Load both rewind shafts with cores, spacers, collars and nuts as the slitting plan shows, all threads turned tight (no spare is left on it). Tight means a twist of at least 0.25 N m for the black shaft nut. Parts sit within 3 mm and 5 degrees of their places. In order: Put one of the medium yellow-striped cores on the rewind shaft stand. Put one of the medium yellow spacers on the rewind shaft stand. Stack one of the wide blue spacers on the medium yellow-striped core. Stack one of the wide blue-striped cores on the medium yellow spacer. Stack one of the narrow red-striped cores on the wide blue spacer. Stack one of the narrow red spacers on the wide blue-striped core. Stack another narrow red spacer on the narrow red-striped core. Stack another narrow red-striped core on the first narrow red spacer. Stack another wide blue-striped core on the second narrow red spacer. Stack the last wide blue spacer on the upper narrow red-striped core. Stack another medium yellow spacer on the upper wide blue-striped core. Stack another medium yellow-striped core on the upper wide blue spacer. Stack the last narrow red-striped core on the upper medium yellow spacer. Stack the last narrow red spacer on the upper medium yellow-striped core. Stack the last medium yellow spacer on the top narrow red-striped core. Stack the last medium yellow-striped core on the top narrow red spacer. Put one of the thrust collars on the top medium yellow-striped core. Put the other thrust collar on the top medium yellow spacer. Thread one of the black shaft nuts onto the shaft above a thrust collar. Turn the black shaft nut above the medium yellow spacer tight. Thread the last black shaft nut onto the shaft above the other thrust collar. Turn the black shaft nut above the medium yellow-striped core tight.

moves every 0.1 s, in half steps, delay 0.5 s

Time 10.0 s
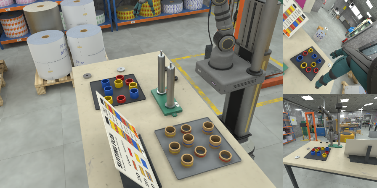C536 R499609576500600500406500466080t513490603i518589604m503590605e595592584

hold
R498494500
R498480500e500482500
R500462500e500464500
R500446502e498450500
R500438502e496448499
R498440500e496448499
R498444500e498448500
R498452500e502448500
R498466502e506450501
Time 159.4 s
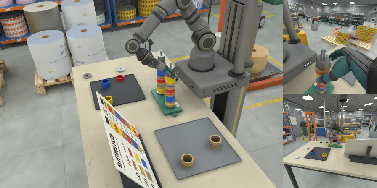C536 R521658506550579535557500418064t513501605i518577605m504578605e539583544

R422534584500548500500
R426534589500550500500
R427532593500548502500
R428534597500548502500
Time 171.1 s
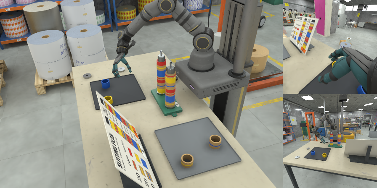C536 R464678541537577449419500442064t512501604i518577606m503578605e527593567

R466548479
R488530486
hold
hold
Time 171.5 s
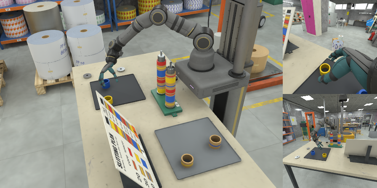C536 R444690537529577443410501455064t512501604i518577606m503578605e517608567

hold
hold
hold
hold
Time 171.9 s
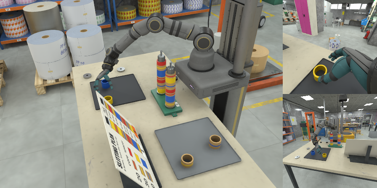C536 R438697534525577441408500461064t512501604i518577606m503578605e512617566

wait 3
R505514491
R509532481
R512546473
R510550473t501503500i500498500m500497500
R509542479t501505500i500496500m500495500
R506532485
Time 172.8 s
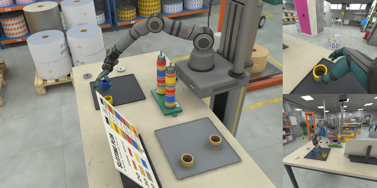C536 R438698534525577441408500461064t512501604i518577606m503578605e512617566

R505518491t500505500i500496500m500495500
Rt500505500i500496500m500495500
Rt500505500i500496500m500495500
Rt500504500i500496500m500495500
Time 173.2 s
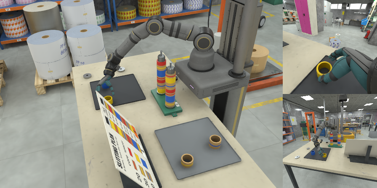C536 R440705530525577441408500461062t512502604i518577606m503577605e511620565

Rt500504500i500496500m500495500
Rt500504500i500496500m500495500
Rt500499500i500495500m500501500
Rt500503500i500498500m500499500
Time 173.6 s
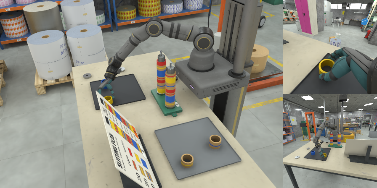C536 R441709528525577441408500461051t513507605i518572606m503571605e511622565

Rt500512499i500494499m500496499
Rt501521497i500490498m500493498
Rt501522496i500488498m501493498
R500496500t501522496i499487498m501491498
R504470501
R510440497498496500500i499487498
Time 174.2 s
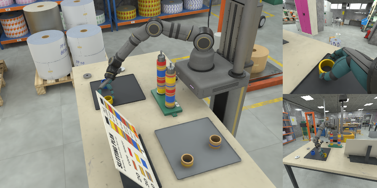C536 R441709528525577441408500461046t513508605i518567606m503568606e511622565

R531410492498488500500
R556396485500480500500e536408487
R577392480500474500500
R590394478500472500500
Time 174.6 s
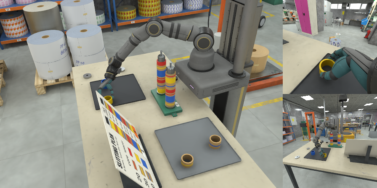C536 R441709528525577441408500461042t513511604i518566605m503567605e511622565

R596400477500470498500
R598402477500468498500
R600404475500468498500
R600404475498470498500
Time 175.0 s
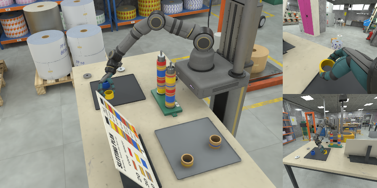C536 R445696527528577443410500456042t513511605i518566605m504566605e514611564

R600404475498470498500
R600402475500470498500
R600404475500472498500
R602404475500472498500
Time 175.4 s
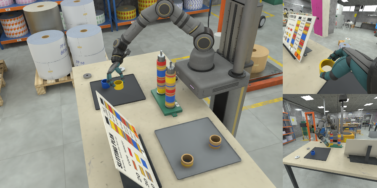C536 R461678523536577448419500442042t513511605i518566605m504566605e525595562

R604408474500472498500
R608412474500472498500
R614424475498472498500t502522496
R620436476498472498500
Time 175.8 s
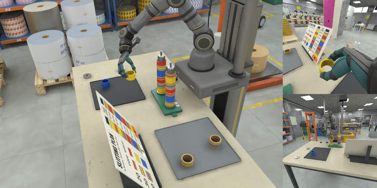C536 R478662519545577455430499429042t513511605i518566605m504566605e538583559

R620454476498472498500
R614470479500474498500
R591486482500480498500
R564496488500486498500
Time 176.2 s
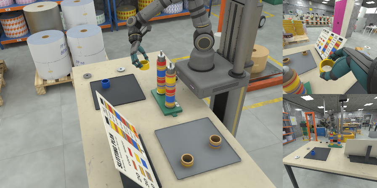C536 R496646515551578463442500419042t513511605i518566605m504566605e555575556

R535500495
R514500498
hold
hold
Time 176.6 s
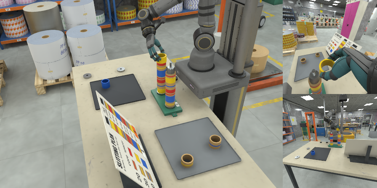C536 R517637511556577471455499411042t513511605i518566605m504566605e572573553

hold
hold
hold
R496500501
